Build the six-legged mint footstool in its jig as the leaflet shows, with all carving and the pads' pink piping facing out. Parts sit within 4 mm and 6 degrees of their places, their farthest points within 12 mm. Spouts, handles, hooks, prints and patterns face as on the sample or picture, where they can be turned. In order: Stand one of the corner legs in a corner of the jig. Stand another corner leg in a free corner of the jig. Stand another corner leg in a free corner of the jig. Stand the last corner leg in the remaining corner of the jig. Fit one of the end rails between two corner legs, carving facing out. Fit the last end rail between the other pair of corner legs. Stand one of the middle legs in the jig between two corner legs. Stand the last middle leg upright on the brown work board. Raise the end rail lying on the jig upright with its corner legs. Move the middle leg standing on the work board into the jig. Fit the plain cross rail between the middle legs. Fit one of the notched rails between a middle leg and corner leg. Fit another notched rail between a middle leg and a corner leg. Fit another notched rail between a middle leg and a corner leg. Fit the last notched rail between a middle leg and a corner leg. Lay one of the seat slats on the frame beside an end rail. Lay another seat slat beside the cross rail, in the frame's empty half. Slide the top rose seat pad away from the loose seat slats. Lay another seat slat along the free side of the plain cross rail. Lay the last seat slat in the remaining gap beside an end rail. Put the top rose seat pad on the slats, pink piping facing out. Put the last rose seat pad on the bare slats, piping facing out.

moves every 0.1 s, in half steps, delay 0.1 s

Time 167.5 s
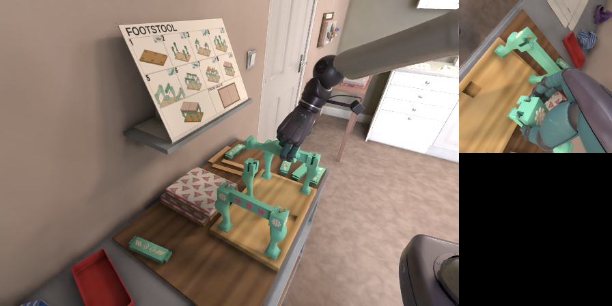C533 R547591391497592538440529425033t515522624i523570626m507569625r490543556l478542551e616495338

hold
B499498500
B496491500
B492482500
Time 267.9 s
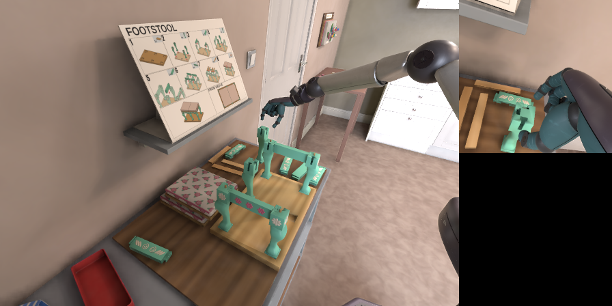C533 R545607478467594489433485572035t515513624i515581626m506544574r490540566l479539560e625528395

R484510515501480466500
R488510508503484473500
R496508502502490483500
R499502499
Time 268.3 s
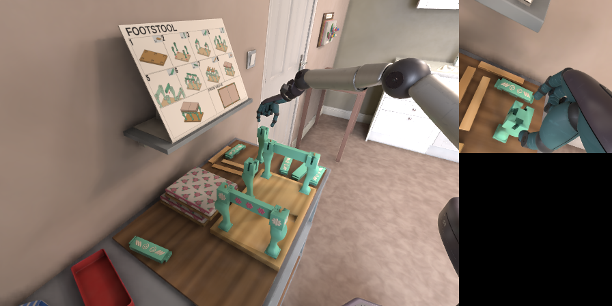C533 R542609480487598487423498564035t515513624i515581626m506544574r490540566l479539560e613538396

hold
hold
hold
R501516499
R501534499
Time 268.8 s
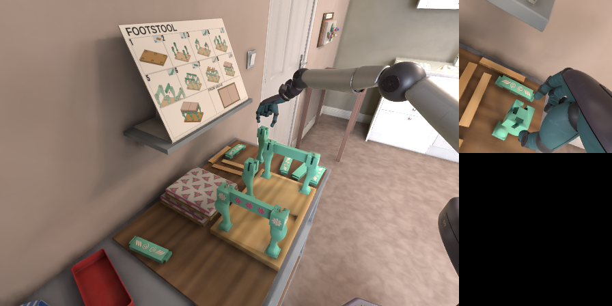C533 R542610480489599487422500563035t515513624i515581626m506544574r490540566l479539560e611540396

R501548499
R501548499
R503532497
hold
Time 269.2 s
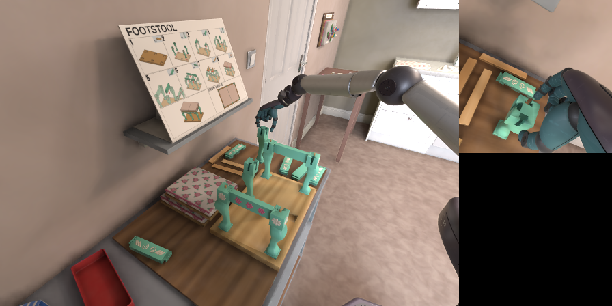C533 R542616481489598486422500563035t515513624i515581626m506544574r490540566l479539560e611544397

hold
Rt500505500i500495500
R500498497
Rt500505500i500495500
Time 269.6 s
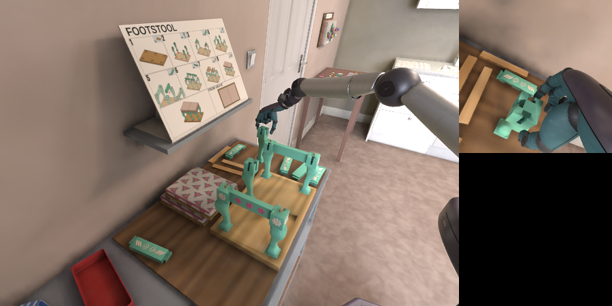C533 R542619481489599487422500563035t515513624i515581626m506544574r490540566l479539560e611544397

Rt500504500i500495500
Rt500504500i500494500
hold
Rt500504500i500494500
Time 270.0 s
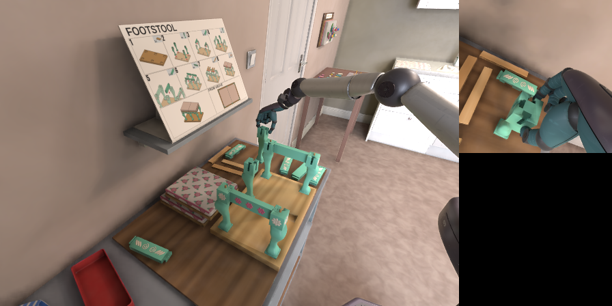C533 R542619481489599487422500563026t515518624i515575626m506544574r490540566l479539560e611544397

Rt500504500i500494500
Ri500494499l500500499
Rt501517496i502482495m500500498r500500498l500500498
Rt502530491i504471489m500500497r500500497l500500497
Rt503534488i505468487m500500497r500500497
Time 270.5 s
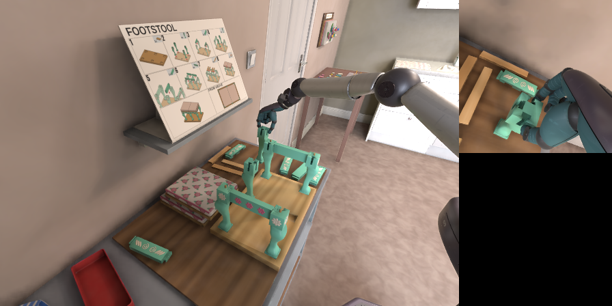C533 R542619481489599487422500563020t515521624i515569625m506544573r490540565l479539559e611544397

Rt504535488i506467487m500500497r500500497l501500497
Rt503535488m500500497r500500497
Rm500500497r500500497l501501498
Rm500500497r500500497l500500498
